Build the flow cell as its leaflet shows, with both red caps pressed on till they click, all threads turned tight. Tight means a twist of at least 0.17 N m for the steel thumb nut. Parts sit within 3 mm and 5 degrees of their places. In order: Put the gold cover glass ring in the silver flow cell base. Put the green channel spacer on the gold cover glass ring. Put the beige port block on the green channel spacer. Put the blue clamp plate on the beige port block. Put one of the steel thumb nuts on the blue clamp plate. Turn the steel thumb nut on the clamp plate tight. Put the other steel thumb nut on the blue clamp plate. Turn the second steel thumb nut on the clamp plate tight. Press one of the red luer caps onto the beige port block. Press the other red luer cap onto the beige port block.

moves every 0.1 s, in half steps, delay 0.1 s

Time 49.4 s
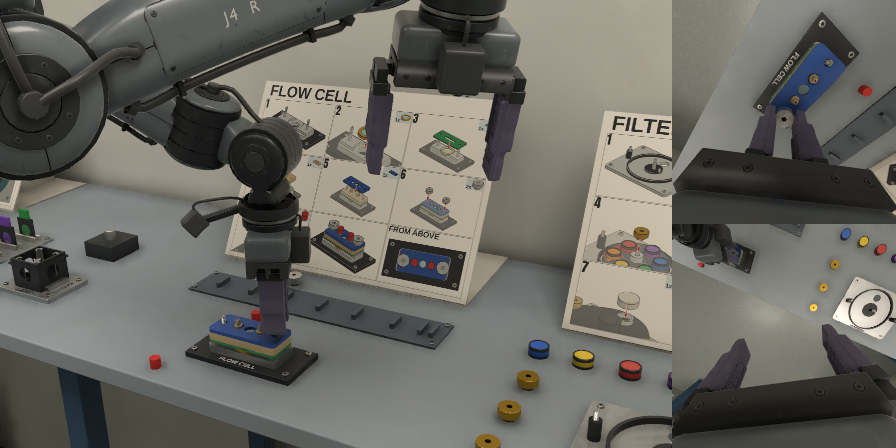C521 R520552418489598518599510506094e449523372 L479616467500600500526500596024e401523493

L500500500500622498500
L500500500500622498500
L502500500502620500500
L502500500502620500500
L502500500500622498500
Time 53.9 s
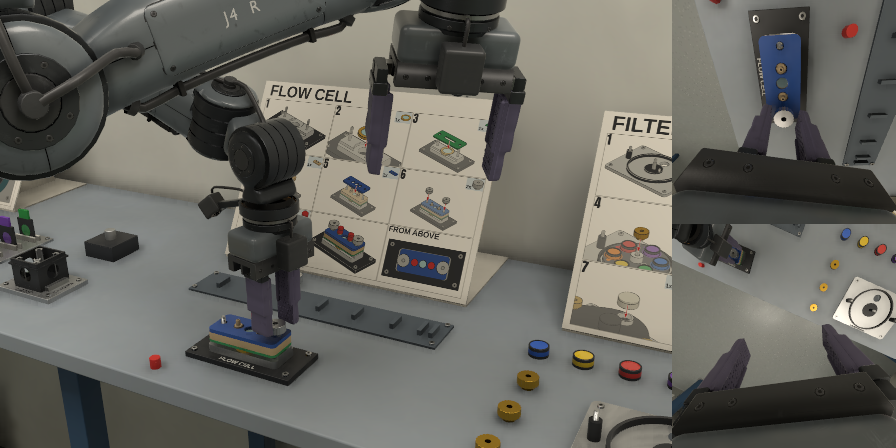C521 R520552418489598518599510506094e449523372 L479616467499600499551501586033e403523495

L500498500502386498500
L500500500502420498500
L502500500500462500500
L502500500500488500500
hold
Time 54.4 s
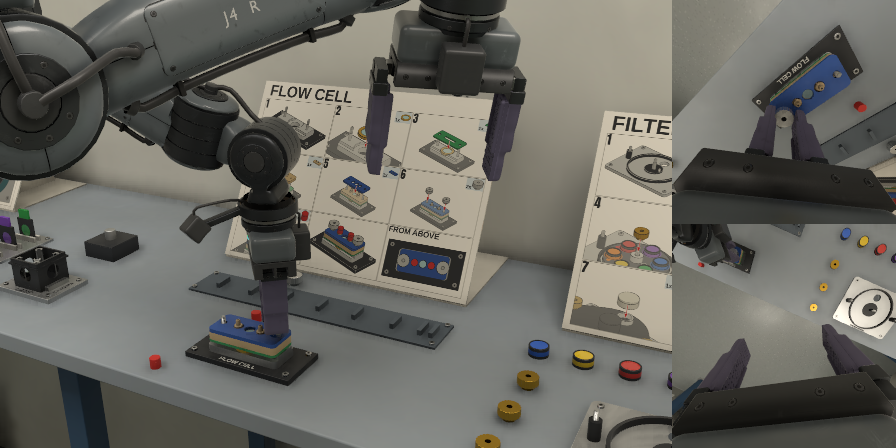C521 R520552418489598518599510506094e449523372 L479616467500600500480500598024e399523488

L502500502500500500500
hold
L502500500500504500500
L502500500500540498500
L502500500500588498500
L502500500500614500500
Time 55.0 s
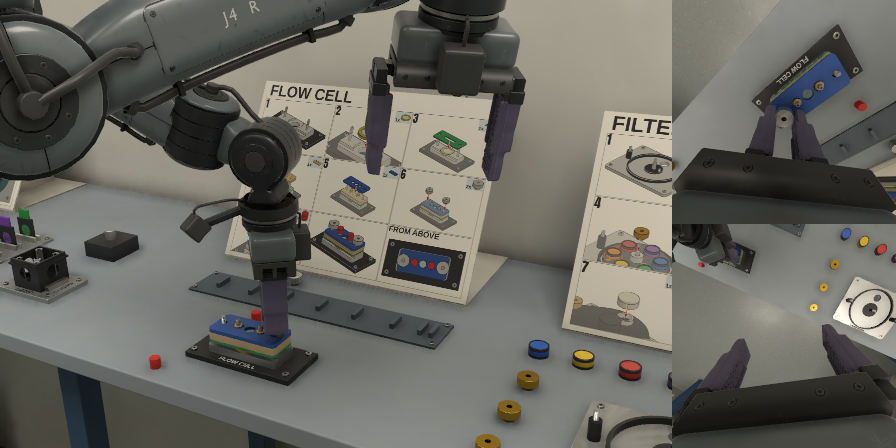C521 R520552418489598518599510506094e449523372 L479616467500600500501500600024e400523492

L502500500500620500500
L502502500500620500500
L502502500500620498500
L502500500500620498500
L502500500500620498500
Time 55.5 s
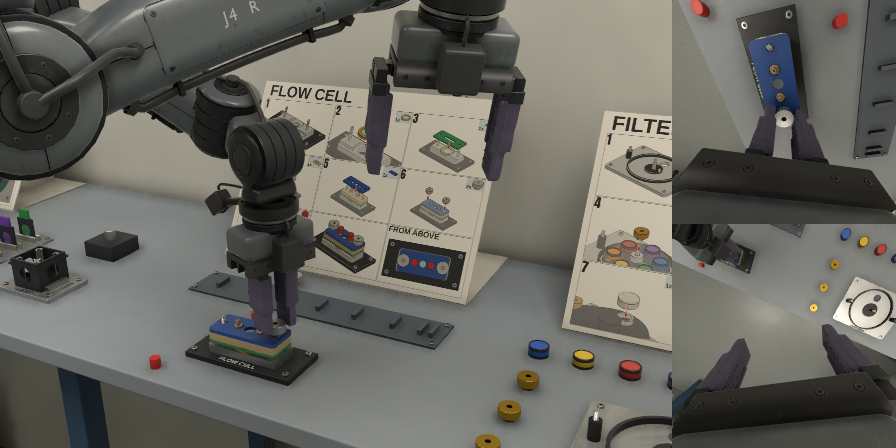C521 R520552418489598518599510506094e449523372 L479616467500600499590500543024e410521506

L502500500502620498500
L502500498502620498500e554480540
L500500498500620500500
L500500498500620500500
L500502500500620500500
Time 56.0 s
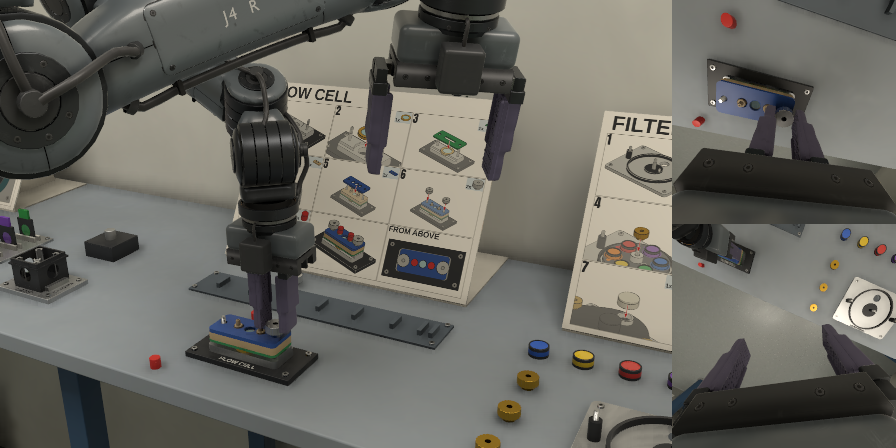C521 R520552418489598518599510506094e449523372 L479616467500600500578500438024e425515517

L500502500500620500500
L500502500500618500500
L500502500500618500500
L500502500500620500500
L500500500500620500500
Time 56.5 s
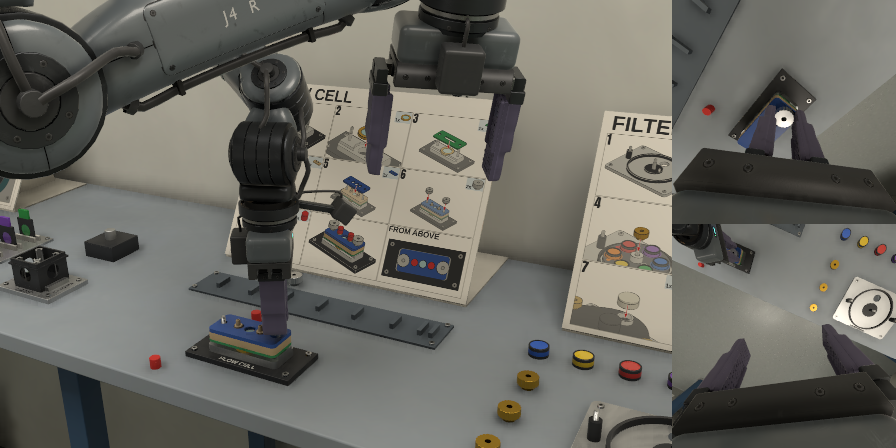C521 R520552418489598518599510506094e449523372 L479616467500600500478500402024e442507522

L500500500500620500500e548472504
L500500500500618500500
L500500500500618500500
L500500500500618500510
L500500500500618498509
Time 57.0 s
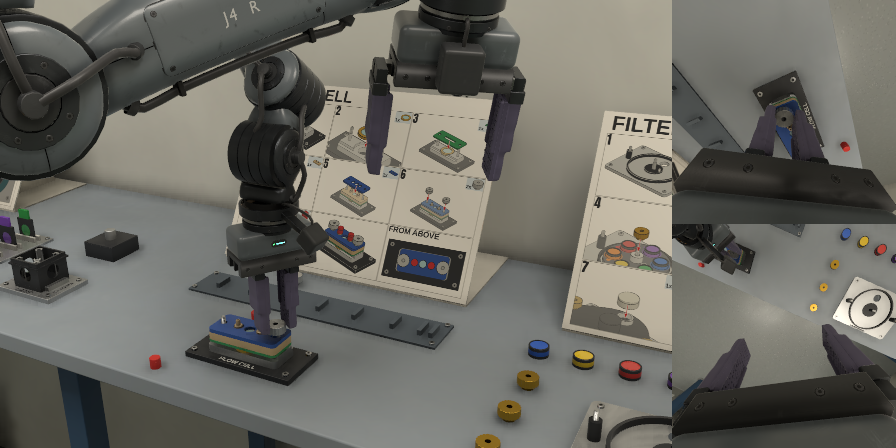C521 R520552418489598518599510506094e449523372 L479616467500600500403500478024e456499521

L500500500500616498500
L500500502500582500500
L500500500500538500500
L498500500502474500500
L500500498500416500500
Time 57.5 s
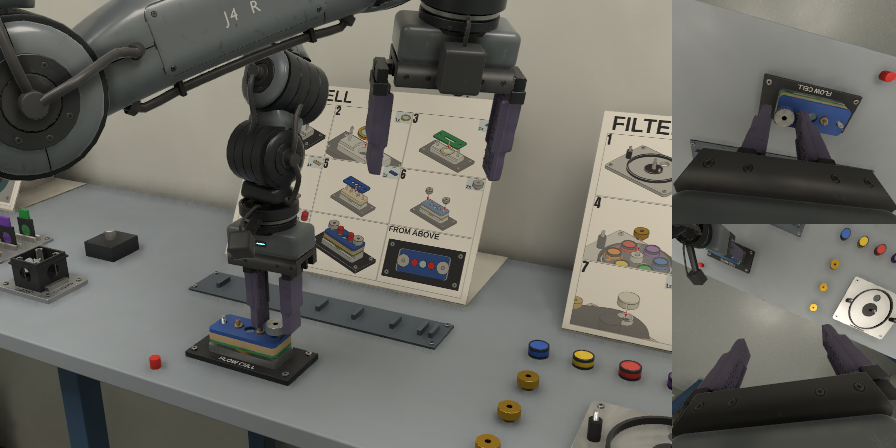C521 R520552418489598518599510506094e449523372 L479616467500600500411500545034e462494519

L500500500500388500500
L500500502500382500500
L500500500500382500500
L500502500500382500500e442538504
L500502500500382500500
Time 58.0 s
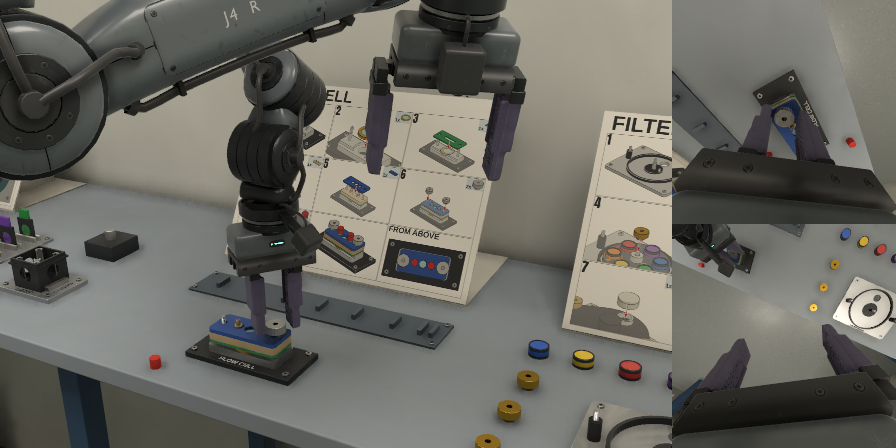C521 R520552418489598518599510506094e449523372 L479616467500600500417500445033e448503522

L498500500500382500500
L502500500500382500500
L500500500500382500500
L500500500500382500500
L500500500500382500500
